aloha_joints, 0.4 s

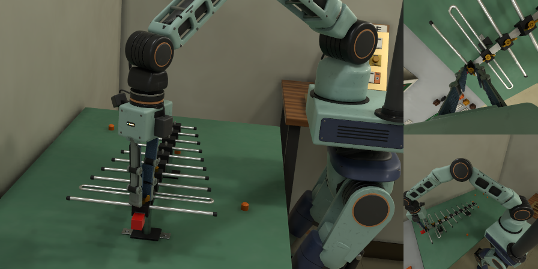R joints -40 54 14 69 -13 57 80, 452 461 137, 1 0 -100, -41 -91 -1, 26. Torso joints 397. Base. Camera 274 1578 658, 6 -94 -33, -99 -9 8
[-0.698, 0.949, 0.239, 1.209, -0.234, 1.003, 1.391, 0.19, 0.397, 0.000, 0.000, 0.000]

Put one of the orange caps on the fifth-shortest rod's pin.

[-0.695, 0.916, 0.244, 1.213, -0.229, 1.032, 1.381, 0.25, 0.397, 0.000, 0.000, 0.000]
